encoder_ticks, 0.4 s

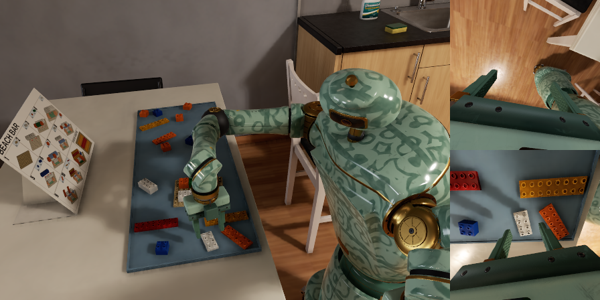R joints 113 22 -82 99 -130 122 119, 552 -60 56, -1 0 -100, -99 -10 1, 56. L joints 53 141 -23 126 163 -94 35, 352 433 194, 0 0 -100, 0 -100 0, 110. Torso joints 97. Base. Camera 657 637 792, -19 -81 -56, -97 26 -5
3330,2297,1118,3171,564,3431,3404,56,2649,3656,1784,3478,3905,977,2446,110,97,0,0,2048

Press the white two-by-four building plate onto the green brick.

3300,2293,1107,3161,547,3403,3410,52,2649,3656,1784,3478,3906,976,2446,110,97,0,0,2048
